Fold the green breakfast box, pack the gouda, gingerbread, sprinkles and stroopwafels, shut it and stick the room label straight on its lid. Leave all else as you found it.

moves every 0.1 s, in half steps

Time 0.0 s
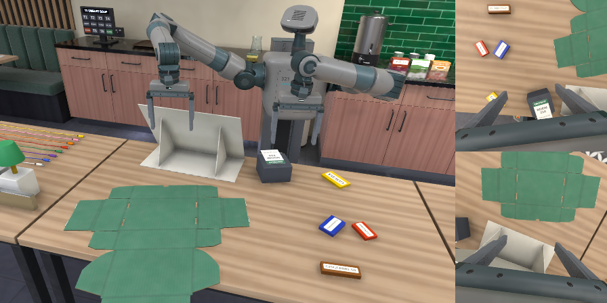C529 R455625513500600500400500501128e436549596 L562624491500600500400500500128e642577515

R503498503 L503498503
R503494503 L503496503
R503488503e502492493 L503490503e494494500
R501478502e502480493 L501480502e494482500
R503466503e502468493 L501466502e494470500
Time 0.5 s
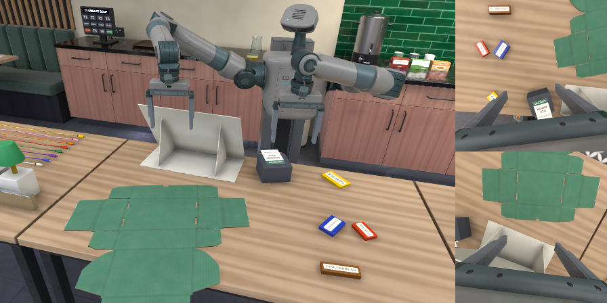C529 R455623513500600500400500501128e436548596 L562622491500600500400500500128e642576515

R503456503e500458494 L503456503e496460498
R503446503e500450494 L503446503e496452498
R503436503e503442495 L503436503e496444501
R503430503e503440495 L503430503e494440502
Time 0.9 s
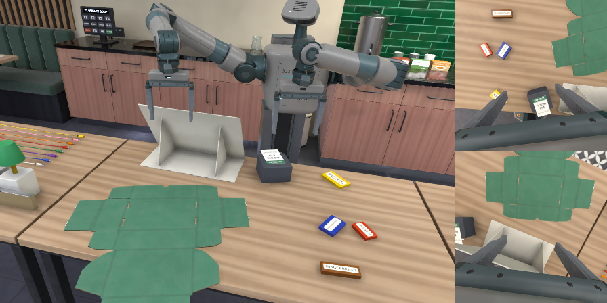C529 R455614513500600500400500501128e436540596 L563613491500600500400500500128e641568515

R503434503e503442495 L503434503e494440502
R501438502e502444493 L503440503e494444500
R501440502e502442493 L501440502e494444500
R501438502e502442493 L501440502e494444500
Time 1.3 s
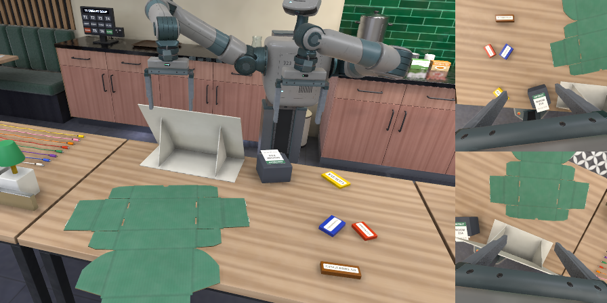C529 R455604513500600500400500501128e436530596 L562603491500600500400500500128e641558516

R503438503e503442495 L501440502e494444500
R503442503e502446493 L503442503e496448501
R503444503e502448493 L503446503e496450498
R503446503e502448493 L503446503e496450498
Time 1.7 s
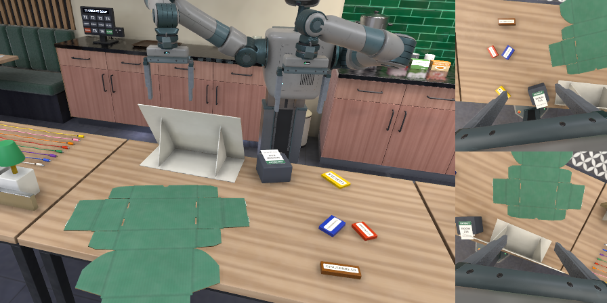C529 R455595513500600500400500501128e436521596 L562594491500600500400500500128e641549516

R503444503e502446493 L503446503e496448498
R503444503e502446493 L503444503e496448498
R503442503e502444493 L503442503e494446500
R503444503e502446493 L503444503e496448498
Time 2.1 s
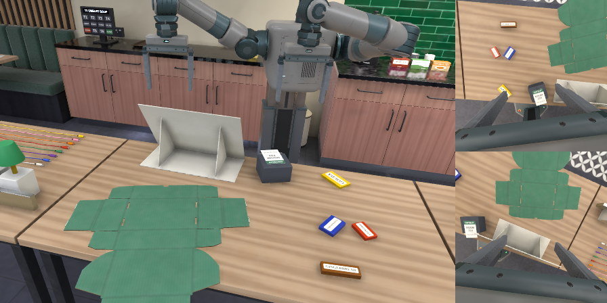C529 R455586513500600500400500501128e436512596 L562585491500600500400500500128e641540516

R503442503e502446493 L503444503e494448500
R503444503e502448493 L503446503e496450498
R503444503e502448493 L503446503e494450500
R503444503e502448493 L503444503e494450500
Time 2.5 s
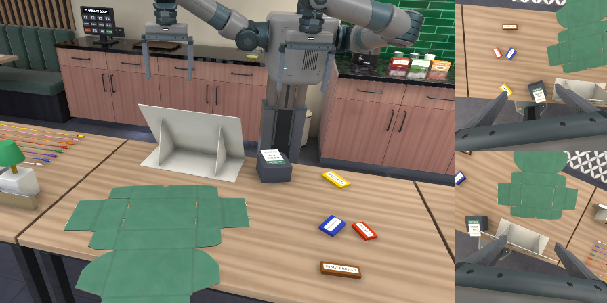C529 R455577513500600500400500501128e436504596 L562577491500600500400500500128e641531516

R503444503e502448493 L503446503e494450500
R503446503e502448493 L503446503e494450500
R503446503e502448493 L503446503e494450500
R503448503e502448493 L503448503e496450498
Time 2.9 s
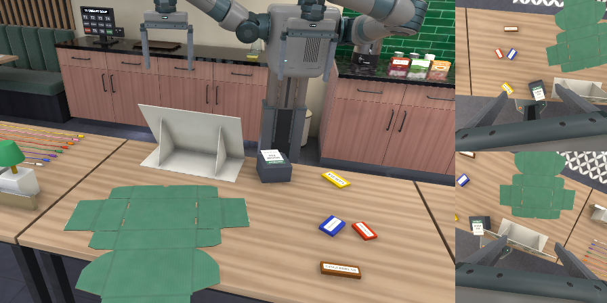C529 R455569513500600500400500501128e436495596 L562568491500600500400500500128e641523516

R503446503e502446493 L503446503e494448500
R503444503e502446493 L503446503e496448498
R503448503e501448492 L503448503e496450498
R503454503e499450490 L503456503e497454497
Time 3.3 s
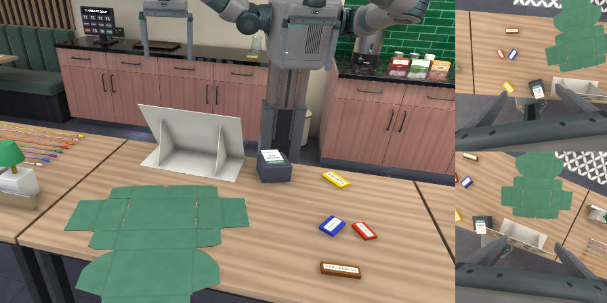C529 R455560513500600500400500501128e436486596 L562560491500600500400500500128e641514516

R503466503e499462490 L503466503e496466498
R503478503 L503478503
hold
hold
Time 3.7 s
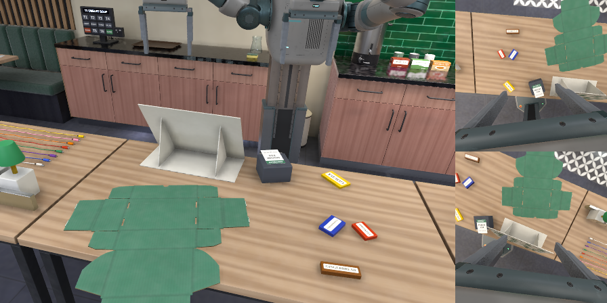C529 R455558513500600500400500501128e436481596 L562557491500600500400500500128e642509515

hold
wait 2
B501498500
B504493499
B510485498
